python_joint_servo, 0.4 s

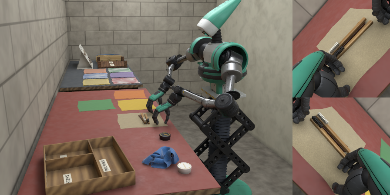R joints 55 56 -85 129 19 -65 70, 387 -102 21, 1 0 -100, 97 25 1, 33, tips 15 23 124, 21 71 125, 4 71 125, -13 72 122, -28 73 109. L joints 30 49 -60 128 15 -71 56, 387 92 18, 1 0 -100, -97 25 -1, 33, tips 15 -23 124, 21 -71 125, 4 -71 125, -12 -71 122, -28 -74 109. Torso joints 277. Base. Camera 742 1686 641, -16 -95 -28, -99 16 0
right.servo_j([0.952, 0.985, -1.485, 2.256, 0.330, -1.142, 1.223])
right.gripper.move(0.033)
right.move_thumb(0.015, 0.023, 0.124)
right.move_index(0.021, 0.071, 0.125)
right.move_middle(0.004, 0.071, 0.125)
right.move_ring(-0.013, 0.072, 0.122)
right.move_little(-0.028, 0.073, 0.109)
left.servo_j([0.528, 0.860, -1.056, 2.242, 0.256, -1.245, 0.978])
left.gripper.move(0.033)
left.move_thumb(0.015, -0.023, 0.124)
left.move_index(0.021, -0.071, 0.125)
left.move_middle(0.004, -0.071, 0.125)
left.move_ring(-0.012, -0.071, 0.122)
left.move_little(-0.028, -0.074, 0.109)
torso.move(0.277)
base.move(0.000, 0.000, 0.000)

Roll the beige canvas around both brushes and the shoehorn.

right.servo_j([0.944, 0.981, -1.488, 2.246, 0.320, -1.135, 1.225])
right.move_thumb(0.015, 0.022, 0.124)
right.move_index(0.021, 0.070, 0.125)
left.servo_j([0.523, 0.855, -1.060, 2.231, 0.247, -1.236, 0.979])
left.move_little(-0.028, -0.073, 0.109)
